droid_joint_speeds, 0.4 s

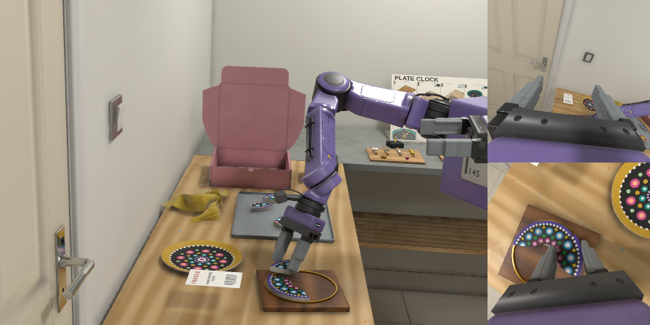R joints 110 47 50 109 51 55 52, 567 -205 58, 47 5 -88, 11 -99 0, 48. L joints 142 78 58 130 59 20 46, 529 160 440, 78 -62 -7, -61 -78 12, 94. Torso joints 726. Camera 1474 1046 742, -51 -81 -28, -85 52 4

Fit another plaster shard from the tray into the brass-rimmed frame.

[-0.03, -0.01, 0.00, -0.01, -0.03, -0.02, 0.02, 0.60, 0.00, 0.00, 0.00, 0.00, 0.00, 0.00, 0.00, 0.00, 0.000]
